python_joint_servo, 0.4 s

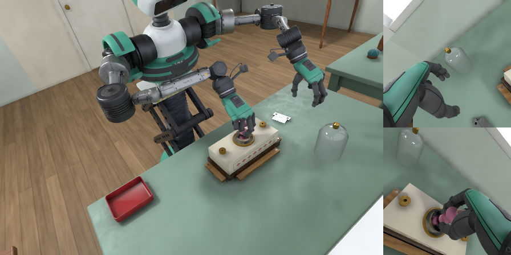R joints 95 28 -89 107 51 -85 81, 520 -4 124, -1 -1 -100, 100 -1 -1, 16, tips 15 30 124, 24 60 125, 6 62 125, -10 40 63, -21 39 57. L joints 91 62 -79 107 61 -69 49, 576 244 153, 0 0 -100, -100 -1 0, 68, tips 15 -5 125, 24 -88 125, 7 -89 125, -10 -40 66, -22 -39 60. Torso joints 218. Base. Camera 966 -426 674, -68 35 -64, 56 81 -16
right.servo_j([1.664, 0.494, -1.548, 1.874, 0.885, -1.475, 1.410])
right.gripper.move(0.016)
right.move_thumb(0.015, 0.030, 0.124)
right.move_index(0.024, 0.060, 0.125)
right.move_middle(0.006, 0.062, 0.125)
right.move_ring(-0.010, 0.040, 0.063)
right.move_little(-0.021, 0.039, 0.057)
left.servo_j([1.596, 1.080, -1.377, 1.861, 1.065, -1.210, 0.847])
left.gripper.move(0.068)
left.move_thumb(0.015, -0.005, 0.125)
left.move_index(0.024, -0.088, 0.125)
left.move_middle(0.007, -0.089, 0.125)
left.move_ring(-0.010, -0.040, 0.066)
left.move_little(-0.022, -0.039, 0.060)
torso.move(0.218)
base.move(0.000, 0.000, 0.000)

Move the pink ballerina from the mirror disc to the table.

right.servo_j([1.666, 0.714, -1.533, 2.050, 0.914, -1.406, 1.296])
right.gripper.move(0.002)
right.move_thumb(0.016, 0.040, 0.122)
right.move_index(0.023, 0.054, 0.124)
right.move_middle(0.006, 0.057, 0.123)
right.move_ring(-0.010, 0.040, 0.059)
right.move_little(-0.021, 0.040, 0.054)
left.servo_j([1.631, 0.904, -1.431, 1.951, 0.966, -1.332, 1.096])
left.gripper.move(0.069)
left.move_index(0.023, -0.088, 0.125)
left.move_little(-0.021, -0.039, 0.060)
